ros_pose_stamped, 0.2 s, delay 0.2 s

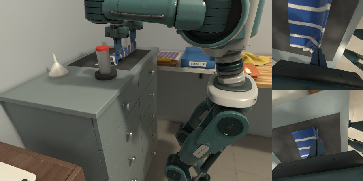R 498 -222 1019, 4 1 -100, -100 -7 -4, 2. L 476 2 1018, 6 1 -100, -100 -6 -6, 2. Base. Camera 15 760 1251, 39 -79 -47, -91 -41 -6
right_pose: {position: {x: 0.4976, y: -0.2219, z: 1.0191}, orientation: {x: -0.733, y: 0.680, z: -0.012, w: 0.019}}
right_gripper: {position: 0.0024}
left_pose: {position: {x: 0.4756, y: 0.0022, z: 1.0179}, orientation: {x: -0.729, y: 0.684, z: -0.017, w: 0.023}}
left_gripper: {position: 0.0020}
base: {forward: 0.0000, left: 0.0000, turn_left: 0.000}

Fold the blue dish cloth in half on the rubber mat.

right_pose: {position: {x: 0.4504, y: -0.2254, z: 0.9795}, orientation: {x: -0.733, y: 0.680, z: 0.000, w: 0.001}}
right_gripper: {position: 0.0052}
left_pose: {position: {x: 0.4284, y: -0.0011, z: 0.9782}, orientation: {x: -0.729, y: 0.684, z: -0.002, w: 0.006}}
left_gripper: {position: 0.0043}
base: {forward: 0.0001, left: 0.0000, turn_left: 0.000}
